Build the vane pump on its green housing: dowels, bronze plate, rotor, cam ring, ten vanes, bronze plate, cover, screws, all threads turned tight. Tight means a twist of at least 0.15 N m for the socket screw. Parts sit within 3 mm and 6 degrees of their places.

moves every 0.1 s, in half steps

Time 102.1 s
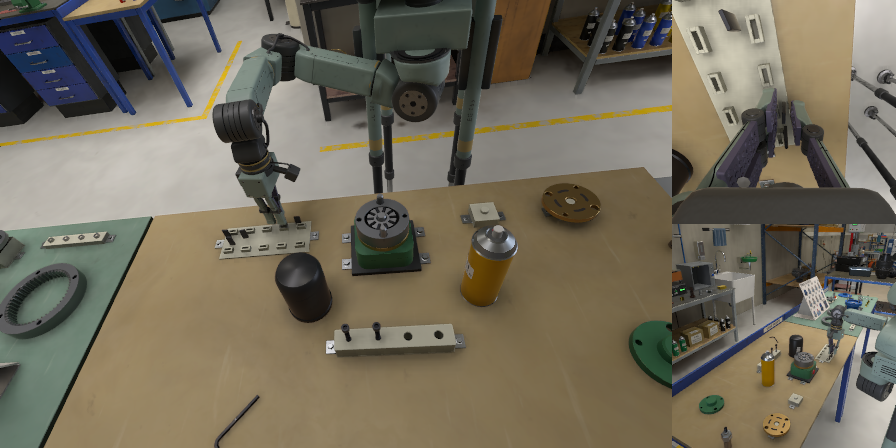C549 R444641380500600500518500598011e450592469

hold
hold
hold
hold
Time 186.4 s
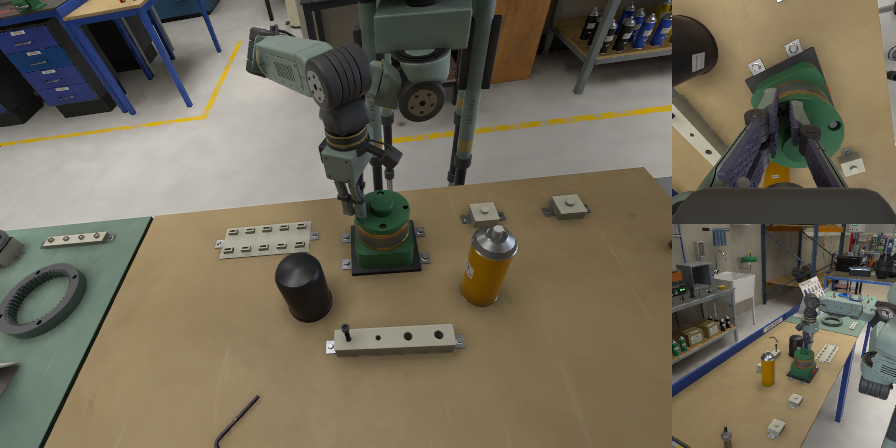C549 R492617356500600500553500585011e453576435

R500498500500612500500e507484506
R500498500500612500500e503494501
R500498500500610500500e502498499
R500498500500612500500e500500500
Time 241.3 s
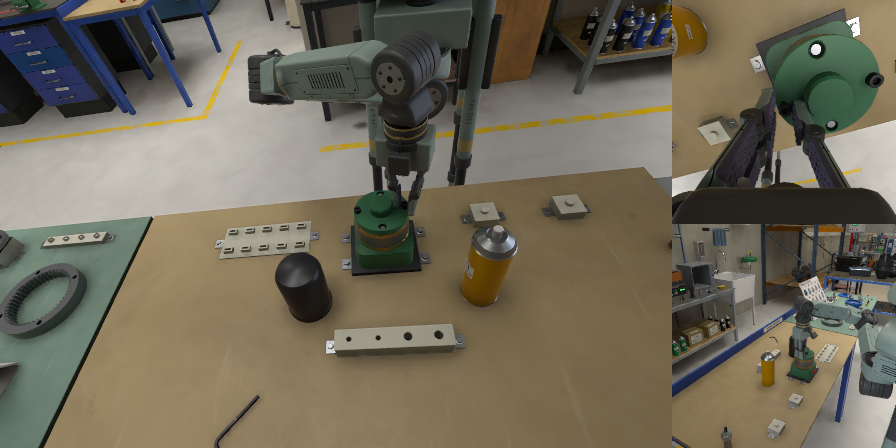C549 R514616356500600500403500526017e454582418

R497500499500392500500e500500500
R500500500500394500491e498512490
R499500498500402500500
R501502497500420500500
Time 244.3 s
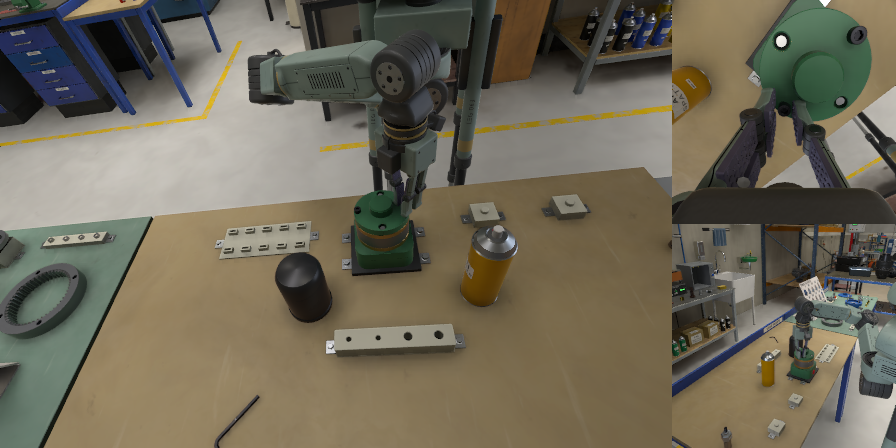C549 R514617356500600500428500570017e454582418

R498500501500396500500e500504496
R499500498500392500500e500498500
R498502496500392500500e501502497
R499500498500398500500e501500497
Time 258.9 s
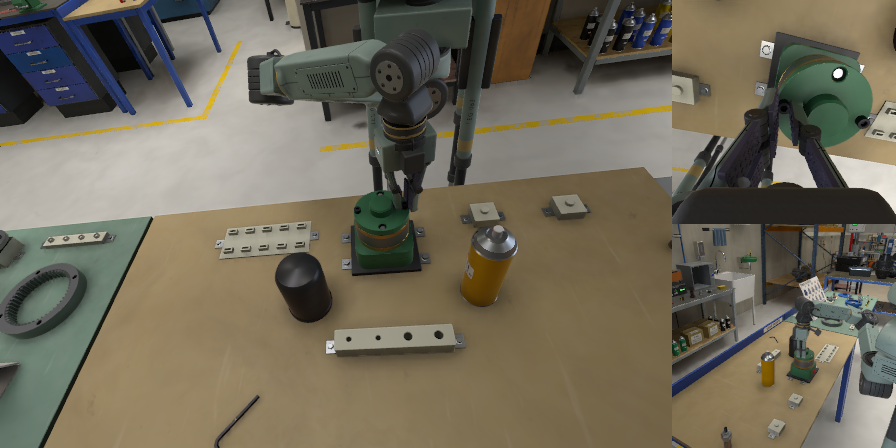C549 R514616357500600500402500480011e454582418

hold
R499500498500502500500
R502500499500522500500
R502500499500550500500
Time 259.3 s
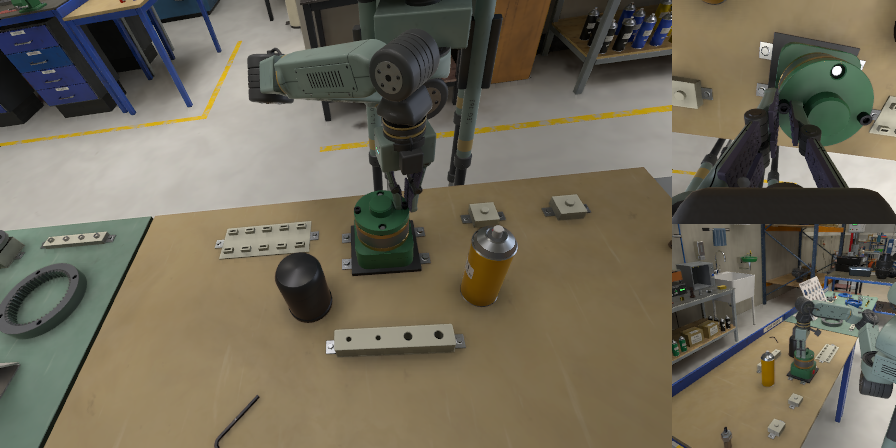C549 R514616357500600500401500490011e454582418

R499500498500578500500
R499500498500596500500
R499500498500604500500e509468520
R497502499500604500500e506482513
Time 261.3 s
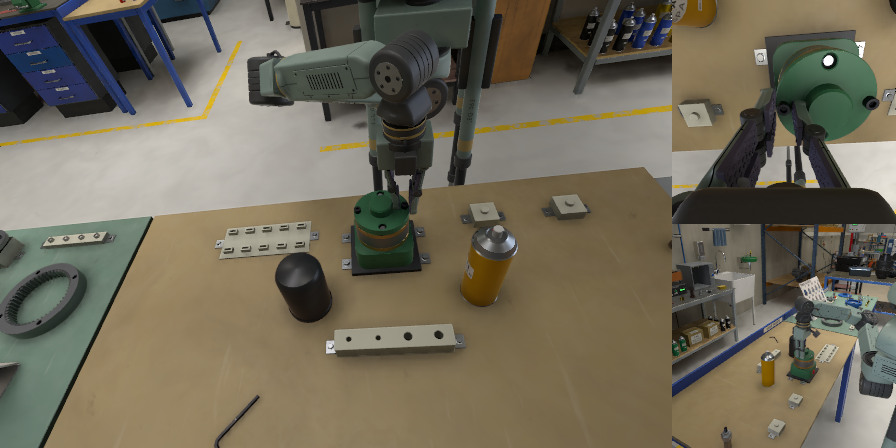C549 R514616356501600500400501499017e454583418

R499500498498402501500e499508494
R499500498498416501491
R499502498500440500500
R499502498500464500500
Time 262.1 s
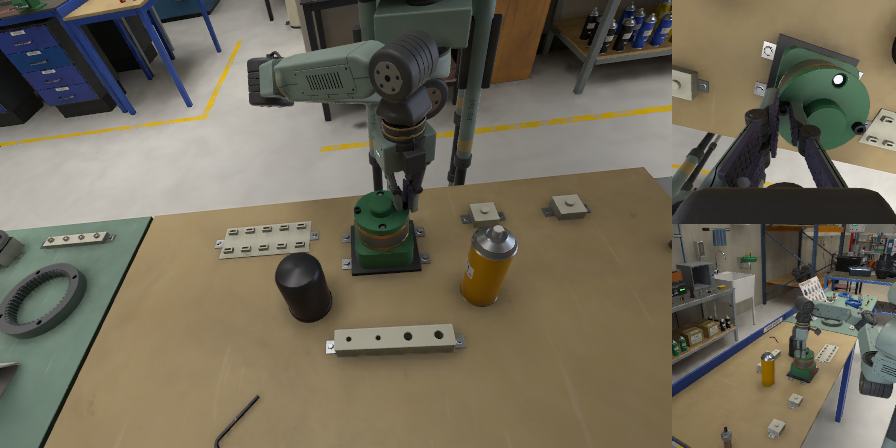C549 R514616356500600500401500483010e453583417

R501502502500610500500
R501502502502608499500
R500502500502608499500e510468518
R500502500500608500500e503496501
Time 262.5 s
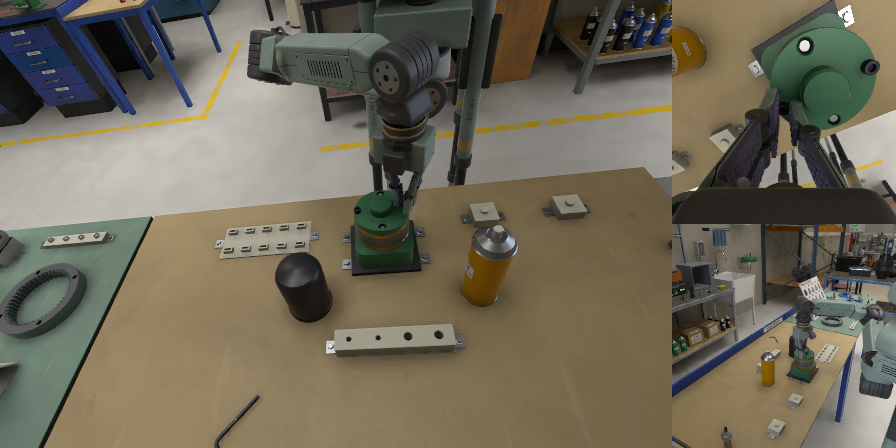C549 R514616356501600500417501556009e456573423

R501502502500610500500e498510495
R503502501500610500508e500500500
R502502499500600500500e500500500
R500502500500586500500e501496502
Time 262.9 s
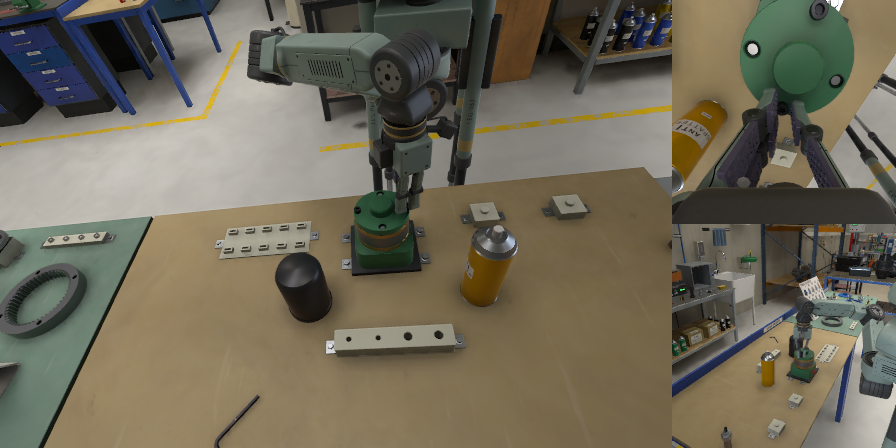C549 R514616357500600500477500597016e456573423

R501502497500558500500
R501502497500526500500
R500502500
hold
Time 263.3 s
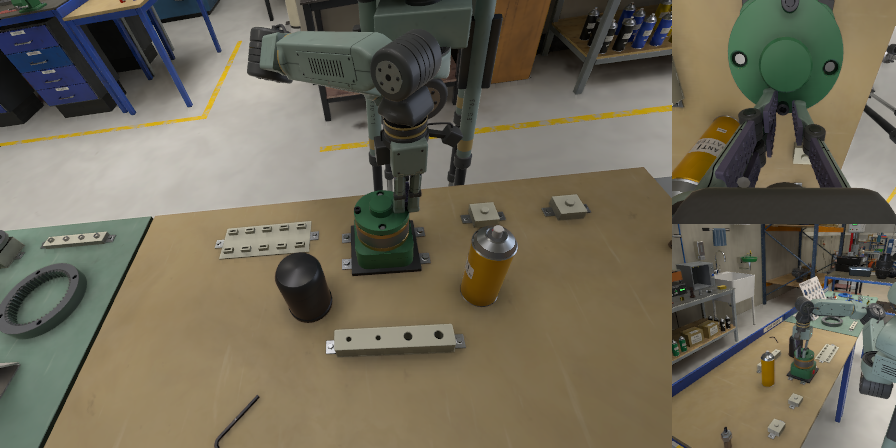C549 R514616356500600500495500600017e457572424

hold
R500502500500478500500
R500502500500448500500
R499502498500420500500
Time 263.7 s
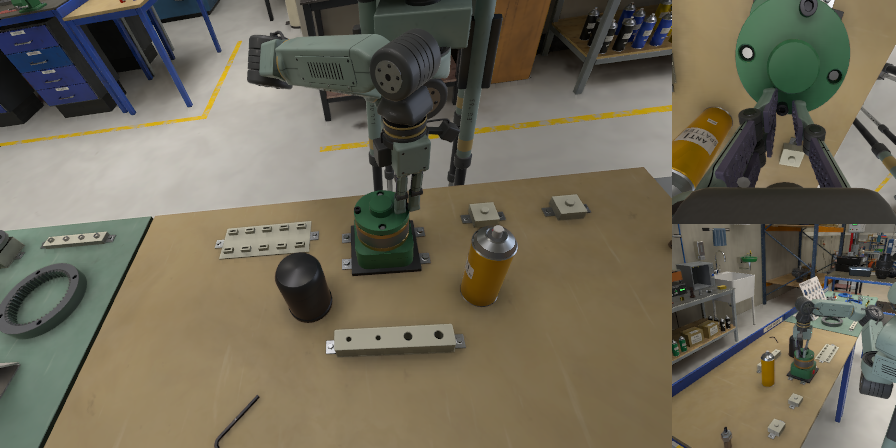C549 R514616356500600500473500596017e456575422

R499502498500404500500
R500500500500396500500e493534479
R500500500500394500500e497518488
R500500500500394500500e500500500
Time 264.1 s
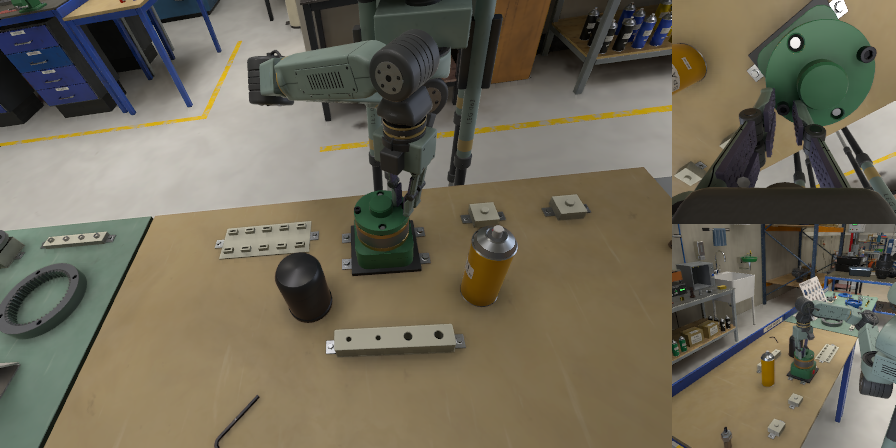C549 R514616356500600500415501553017e454583418

R499500498500394500500e501502497
R497500497501394502500e501500497
R497500497500396500500e500500500
R499500498500418500500e502492504
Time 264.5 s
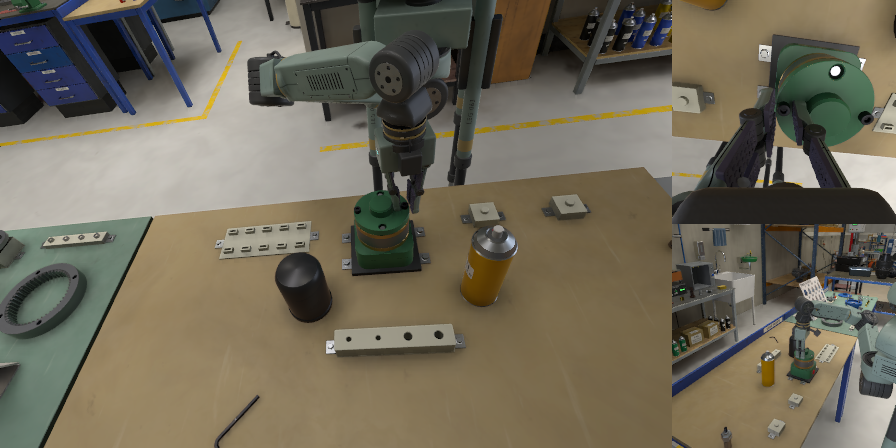C549 R514616356501600500402501481017e454583418

R500500500500450500500
R497500499498470501500
R497500499498474501500
R499500498500476500500
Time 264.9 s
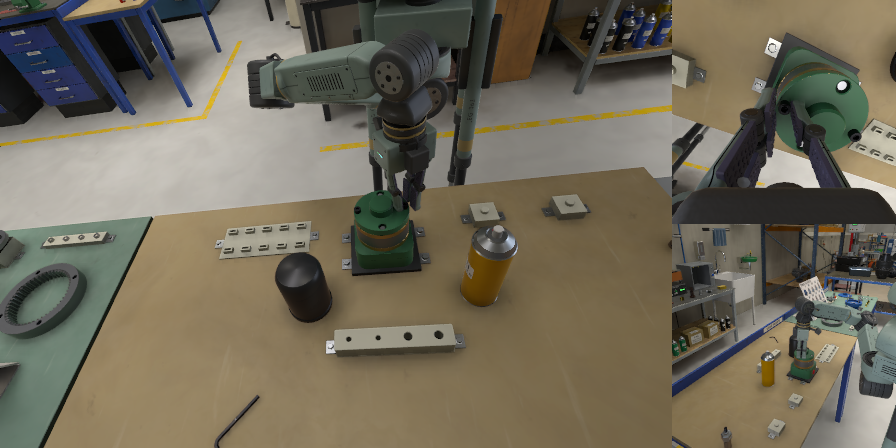C549 R514616357500600500409500459016e453584417

R499500498500506500500
hold
hold
hold
hold
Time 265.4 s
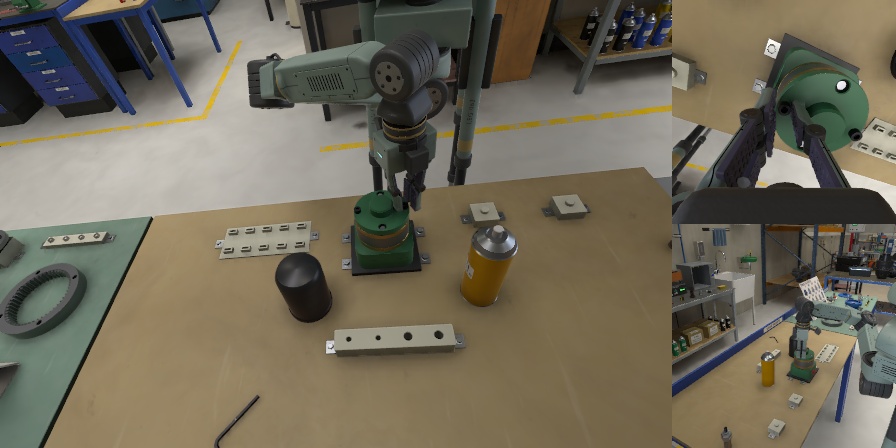C549 R514616356500600500407500463017e453584417

R498500501500490500500
R498500501500480500500
R499500498501474502500
R500500500500502500491
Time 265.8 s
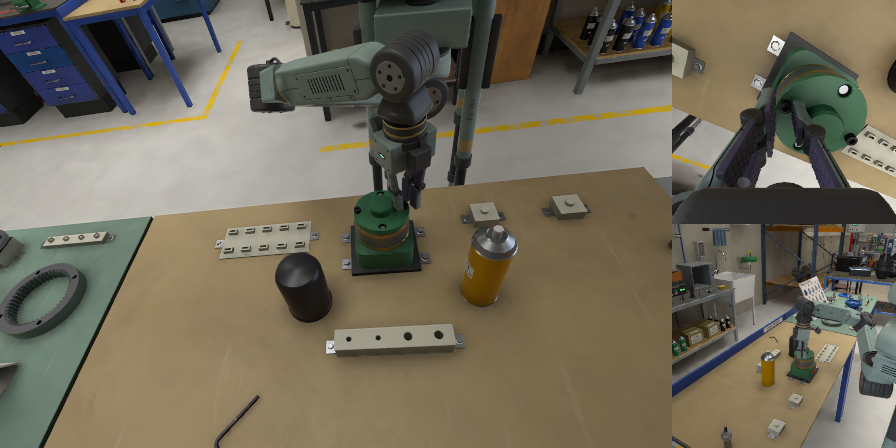C549 R514616357500600500412500452017e453586416

hold
hold
hold
hold
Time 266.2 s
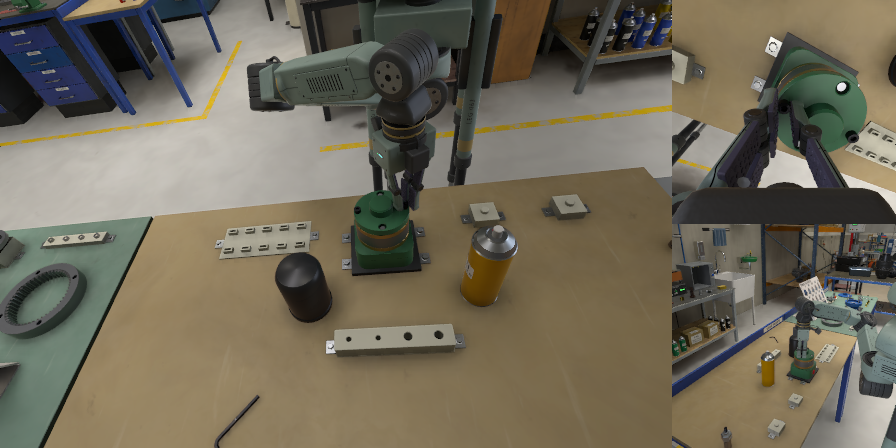C549 R514616357500600500410500457011e453585416

R502500499500500500494
hold
hold
R502500499500508500500
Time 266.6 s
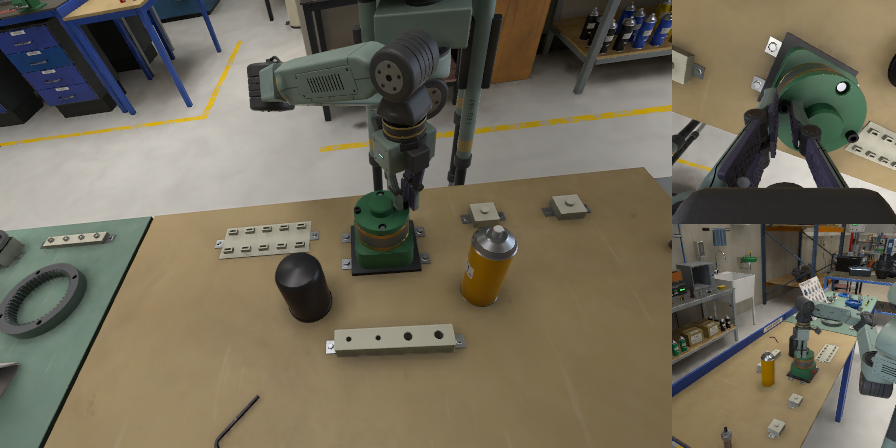C549 R514616356500600500409500458011e453585416

R502500499500518500500
R502500499500524500500
R500500500502524499500
R500500500501524497500
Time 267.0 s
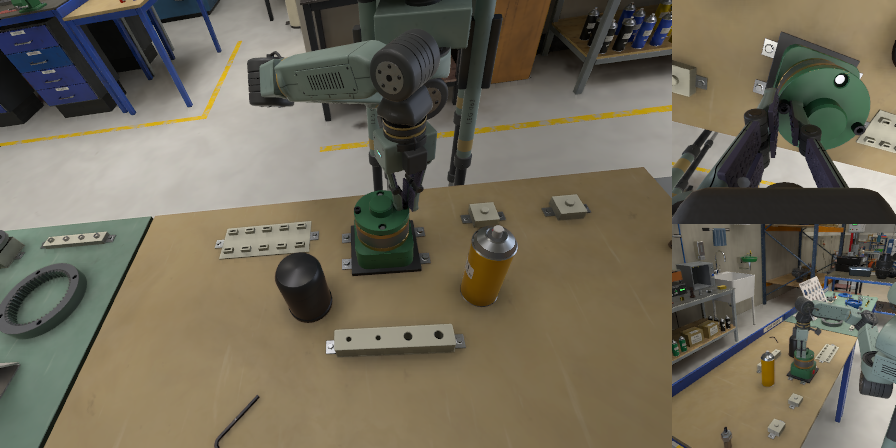C549 R514616356500600500404500472011e454583417

R500500500499522498500
R500500500500514500500
hold
hold
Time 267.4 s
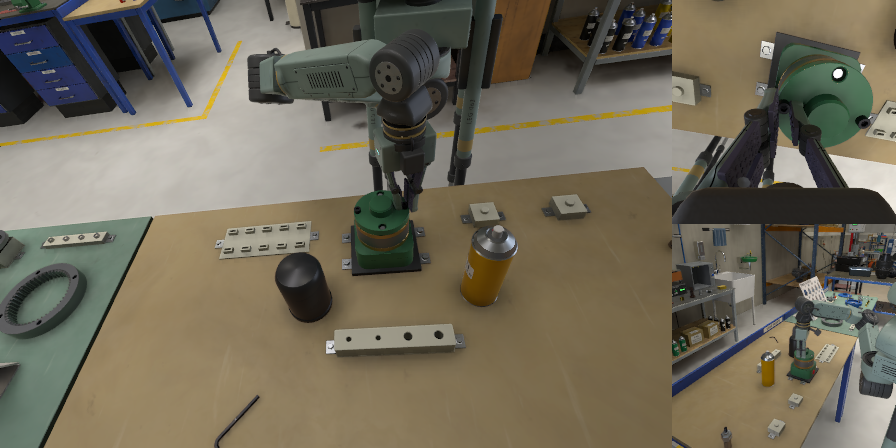C549 R514616357500600500402500480011e454582418

R500502500500530500500e504480514
R500502500500562500500
R500502500500586500500
R500502500500596500500e510466522
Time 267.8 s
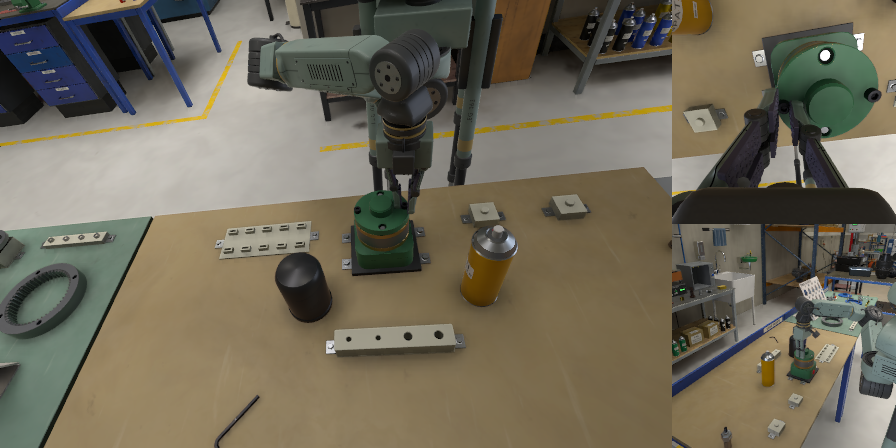C549 R514616357500600500403500525011e455576422

R500502500500604500500e506482513
R498502501500604500500e501498502
R498502501500604500500e500502500
R498502501500604500500e500500500
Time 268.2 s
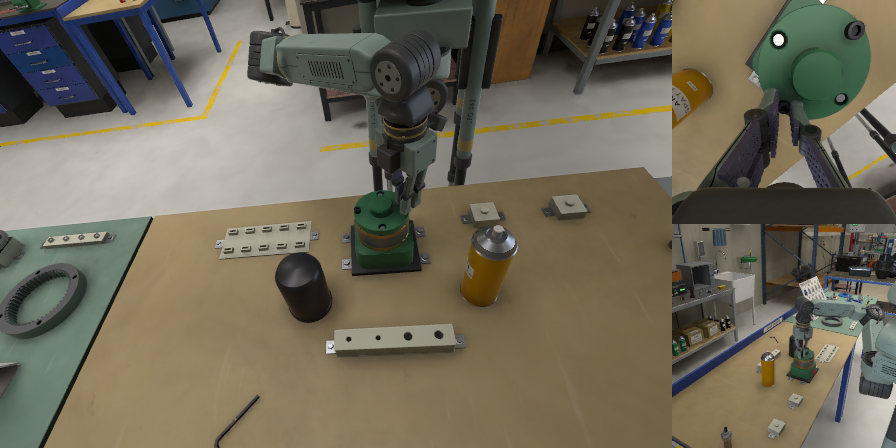C549 R515616356501600500445500584011e456574423

R498502501500594500500e498508496
R496502502500578500510
R500500500500494500506e500498500
hold
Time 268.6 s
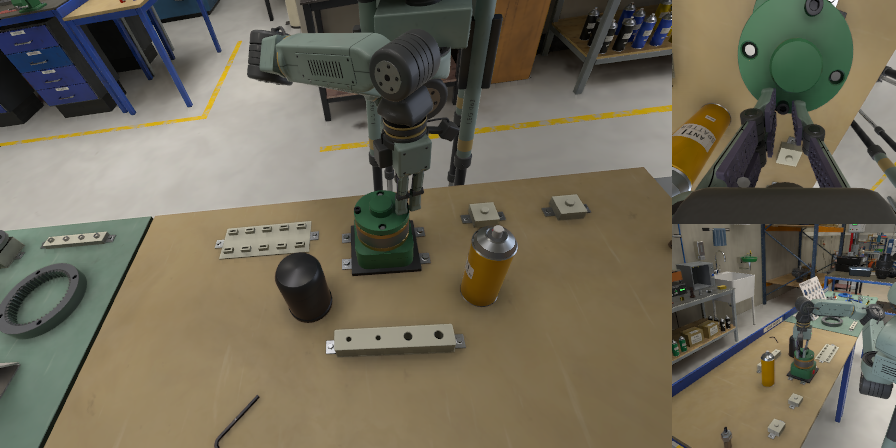C549 R515616356501600500467500595017e456573423

hold
hold
hold
R498500501500474500500
R497500499501448502500
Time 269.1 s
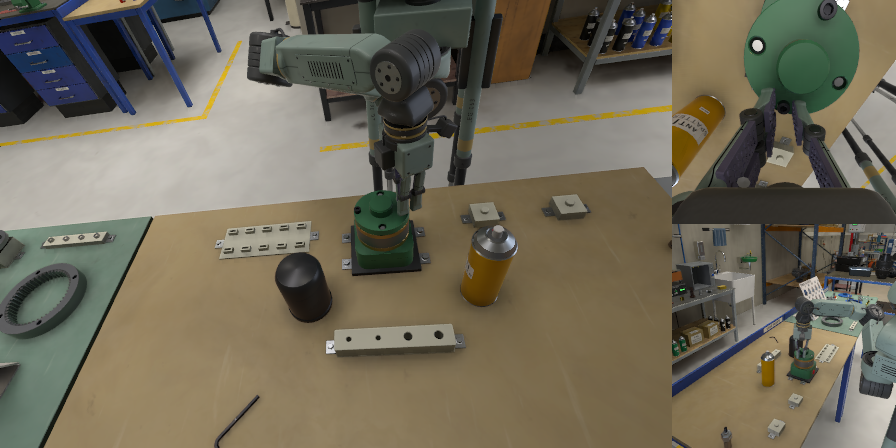C549 R514616356501600500460500592017e456575422

R497500499501434502500
R498500501501438502483
R498500501500456500500
R500500500500472500500
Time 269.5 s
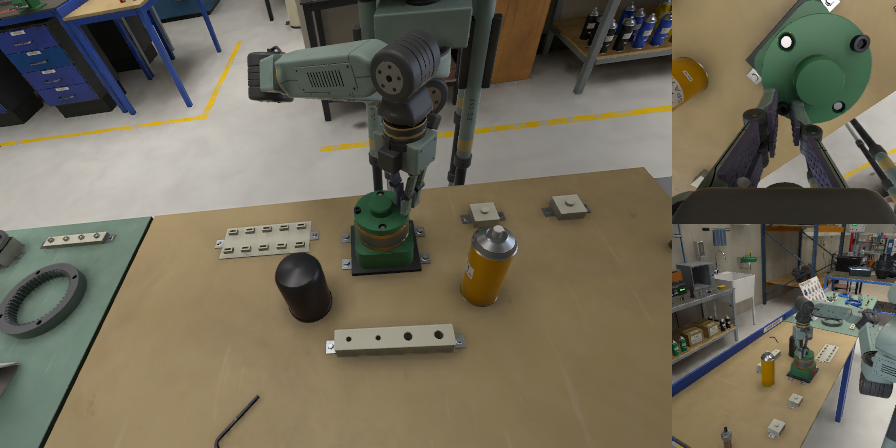C549 R514616356500600500426500568011e454581418

hold
hold
hold
R500500500500502500500
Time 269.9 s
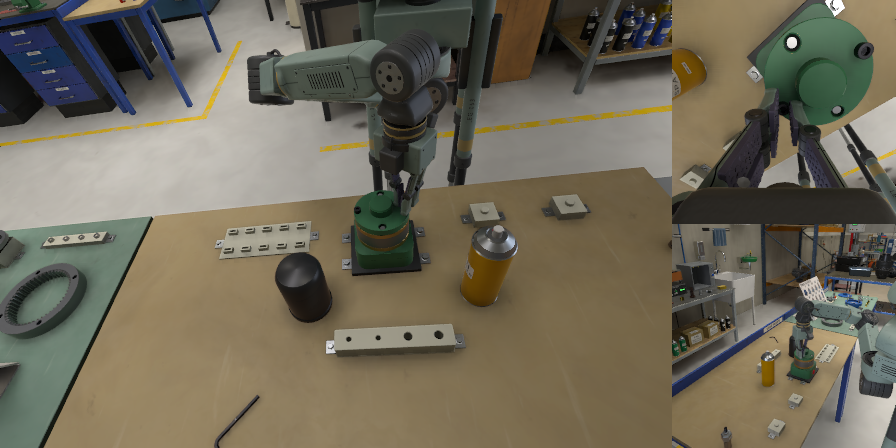C549 R514616356500600500423500564010e454582418

R500500500500510500500
R500500500500520500500
R500500500500526500500
R500502500500524500500
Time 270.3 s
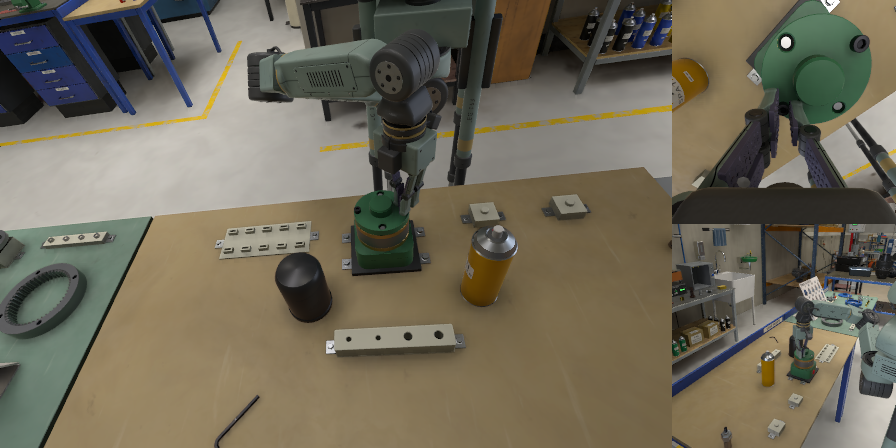C549 R514616356500600500430500572010e454581419

R500502500500524500500
R500502500500522500500e505482511
hold
hold
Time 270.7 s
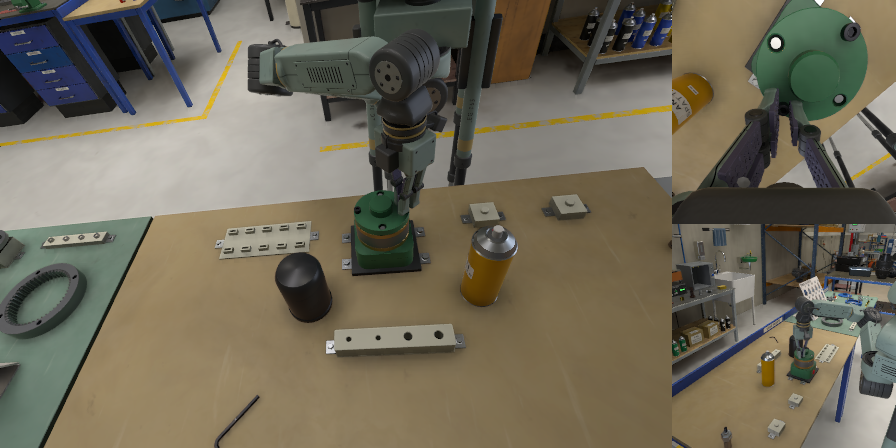C549 R514616356500600500440500580010e455578420

R500502500500502500510
R500502500500502500507
hold
hold
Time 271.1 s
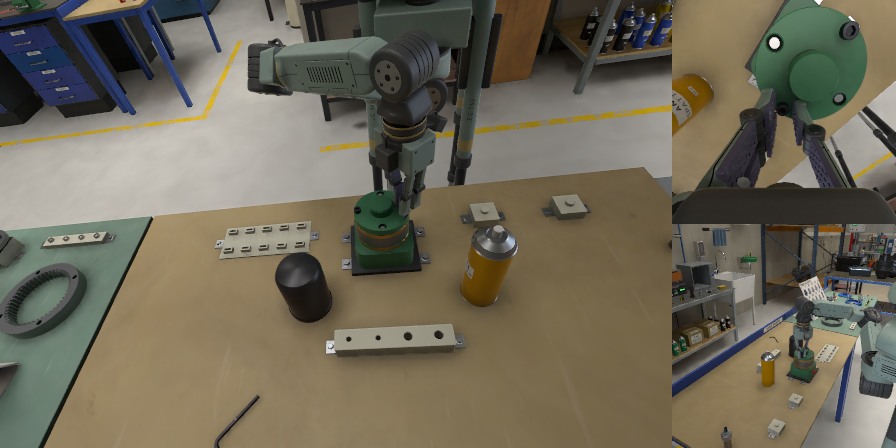C549 R514616356500600500441500581017e455578421

R500498500
R500486500
R500474500
R499456503
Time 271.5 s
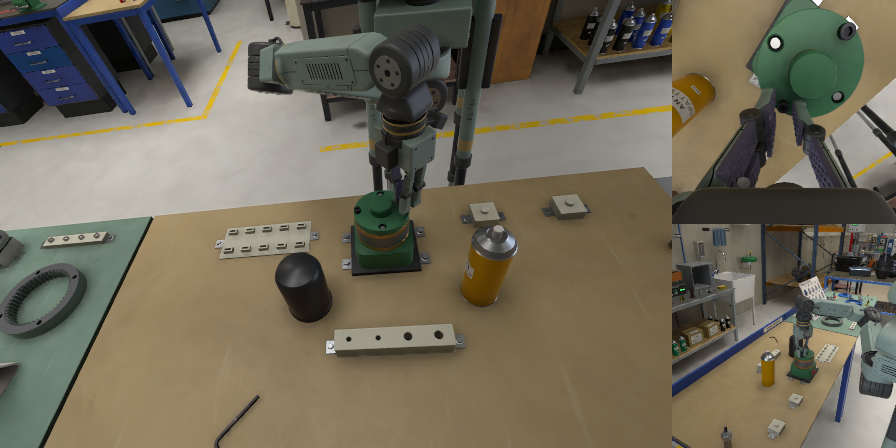C549 R514614356500600499441500581017e455577421

R496444506500500500540
R486438517500500500540
R476440530501500502540
R470448537502500499540
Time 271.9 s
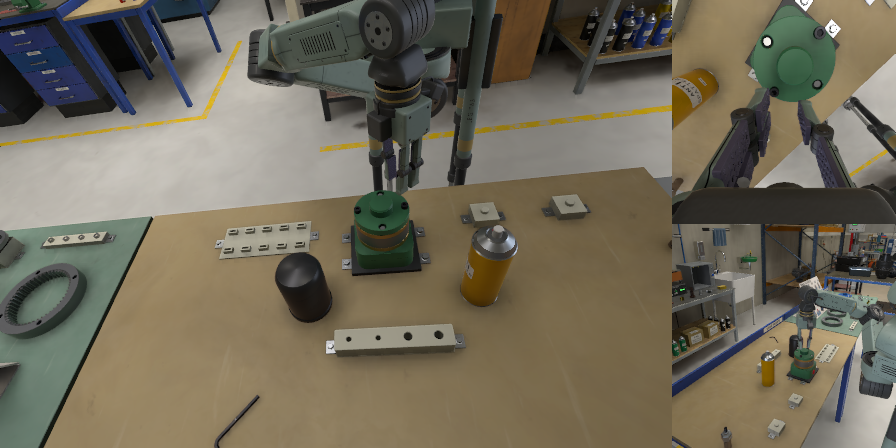C549 R511602360500600499441500581033e456573424

R472458536502500499540
R476470526500500500540
R486482517501500502540
R495492509501500502540
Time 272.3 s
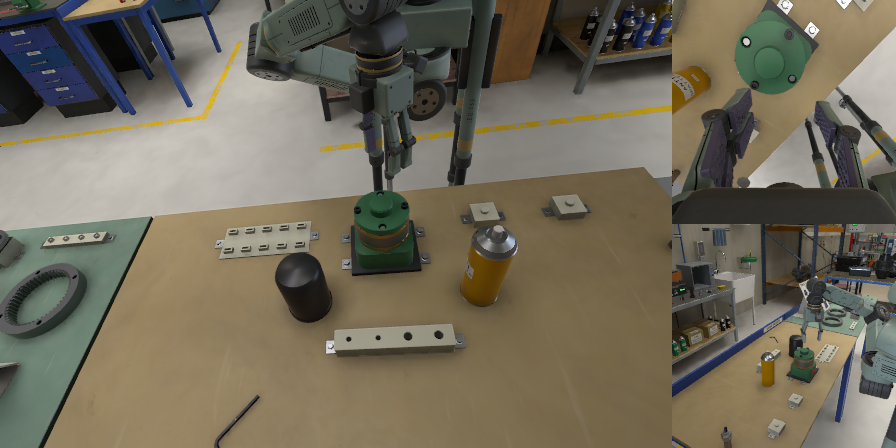C549 R507595365500600499441500581068e455572429

R499498503500500500540
R500500500500500500540
R500500500500500500534
hold
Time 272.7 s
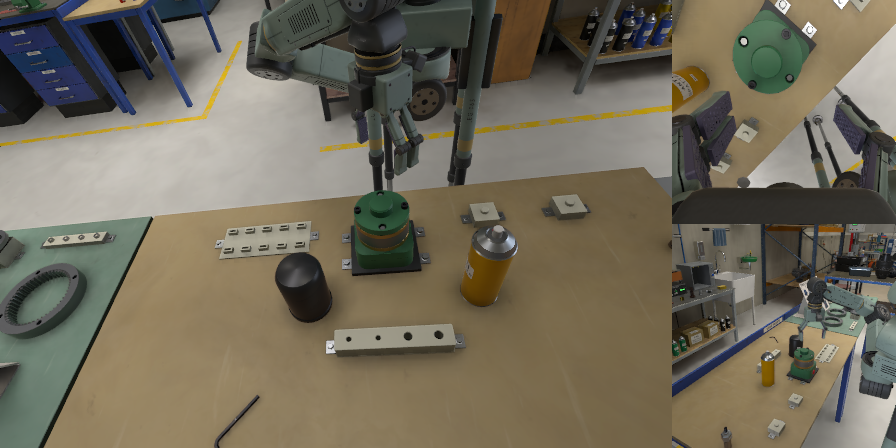C549 R506595366500600500441500581104e455572429

hold
hold
hold
hold
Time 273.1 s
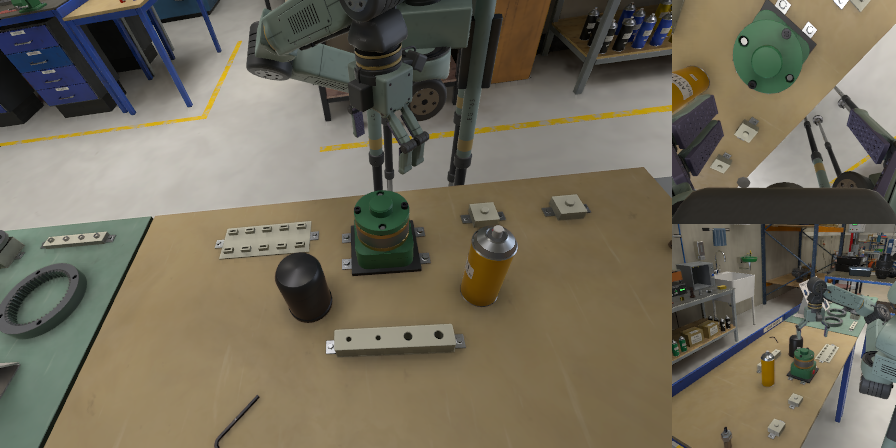C549 R506595366500600499441500581120e455572429

hold
hold
hold
hold
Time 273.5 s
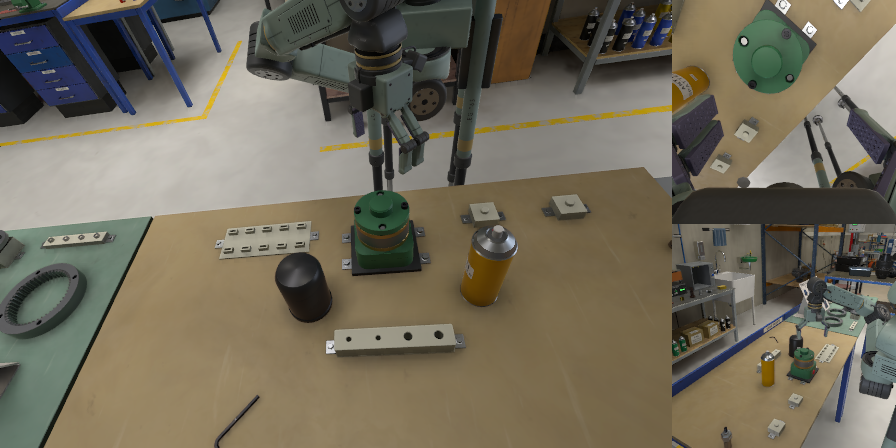C549 R506595366500600499441500581120e455572429

hold
hold
hold
hold
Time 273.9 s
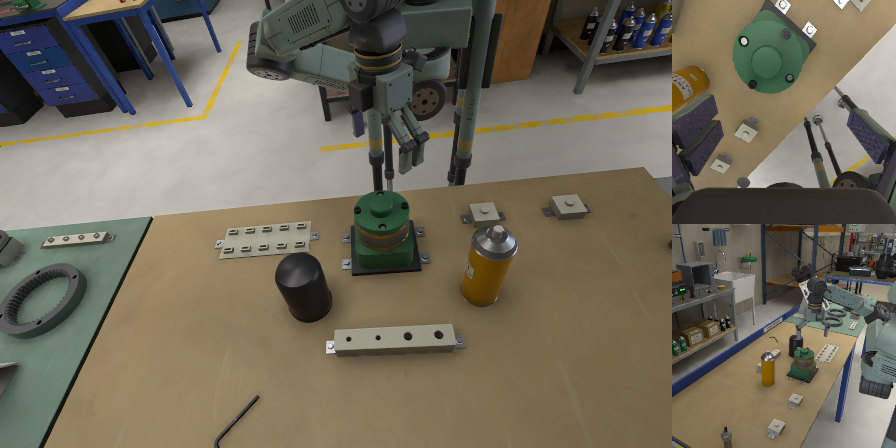C549 R506595366500600499441500581120e455572429

done
